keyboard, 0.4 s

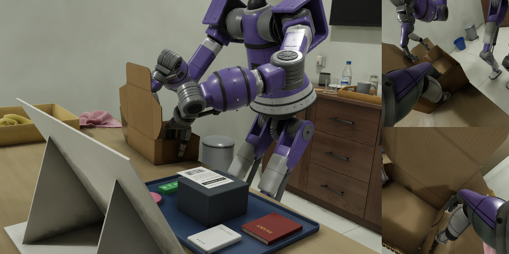R -145 328 1367, 3 100 2, -86 4 -50, 64, tips 15 7 125, 21 84 125, 4 88 126, -12 87 121. L -19 384 1171, -2 100 4, 37 4 -93, 4, tips 15 -41 123, 21 -61 125, 4 -59 124, -13 -57 121. Base. Camera 417, 1 25 97, 100 -4 0

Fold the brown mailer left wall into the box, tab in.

R> d3 r9 s1 z7 thumb 0 -5 0 index 1 9 0 middle 0 4 -1 ring 0 5 0 L> x4
